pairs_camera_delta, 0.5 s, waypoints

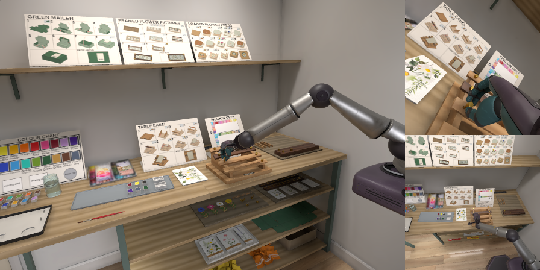R 123 123 1228, -10 80 59, -40 -58 71, 7, tips 14 35 124, 23 57 124, 7 57 125, -10 43 56, -22 42 51. Base. Camera 580, -4 -96 -27

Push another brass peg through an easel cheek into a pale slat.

position x=-1 y=+12 z=+7 grip=-7 thumb thumb_x=-1 thumb_y=+5 thumb_z=-2 index index_x=+0 index_y=-1 index_z=+0 middle middle_x=+0 middle_y=-5 middle_z=-2 ring ring_x=+0 ring_y=+0 ring_z=+0 little little_x=+0 little_y=+0 little_z=+0 | base forward=+0 left=+0 turn_left=+0.0
